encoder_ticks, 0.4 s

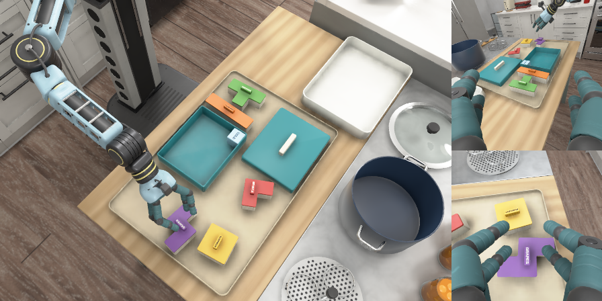R joints 66 69 -75 67 -105 34 -77, 641 -553 143, 71 -13 -69, -18 -98 0, 41, tips 19 -29 132, 19 28 131, -19 28 131, -19 -28 131. L joints -14 30 7 142 -100 61 -135, 395 99 250, 46 -85 -27, -89 -44 -15, 112, tips 19 66 131, 19 -66 131, -19 -66 131, -19 66 131. Torso joints 707. Base. Camera 889 -740 1065, -25 39 -89, 83 56 2
2801,2834,1195,2812,856,2440,1178,41,19,-29,132,19,28,131,-19,28,131,-19,-28,131,1889,2388,2126,3667,914,2741,511,112,19,66,131,19,-66,131,-19,-66,131,-19,66,131,707,0,0,2048

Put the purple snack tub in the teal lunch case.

2752,2797,1184,2760,860,2372,1170,41,19,-29,131,19,29,131,-19,29,131,-19,-29,131,1888,2388,2126,3667,914,2741,511,112,19,66,131,19,-66,131,-19,-66,131,-19,66,131,707,0,0,2048
